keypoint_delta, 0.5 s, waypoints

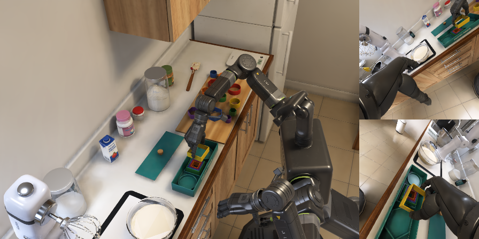R 6 1229 1089, 1 100 0, -52 1 -85, 48, tips 15 3 124, 15 87 125, 6 45 63, -10 43 55, -22 42 51. L 132 1047 639, 0 100 0, 90 0 -43, 96, tips 15 12 123, 21 -106 124, 4 -106 125, -13 -107 122, -28 -104 102. Base. Camera 1331, -4 69 73, 100 6 0

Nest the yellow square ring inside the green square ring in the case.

R485523472486500489512499509t500516500i501485500m500499501r500500500l500500500 L500500500 B501500500
